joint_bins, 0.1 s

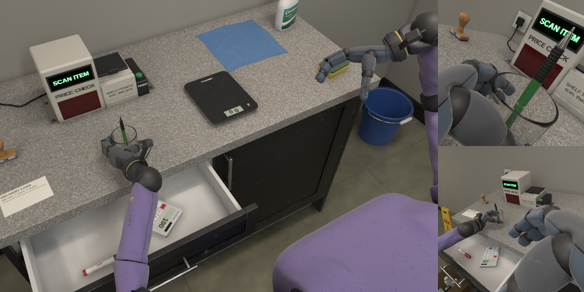R joints 135 29 -43 90 109 -90 79, 450 -65 1239, -28 69 -67, 94 34 -4, 83, tips 17 -11 104, 26 92 107, 7 92 107. L joints 99 56 -66 93 33 -53 129, 783 349 957, 77 -51 -40, -55 -83 0, 74, tips 17 4 106, 26 -85 107, 7 -85 107. Torso joints 117. Camera 4 504 1790, 57 -34 -75, -50 -87 1

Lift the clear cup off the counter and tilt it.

128 128 128 128 128 128 128 255 128 128 128 128 128 128 128 128 128 128 128 128 128 128 128 128 203 128 128 128 128 129 128 128 129 128 128
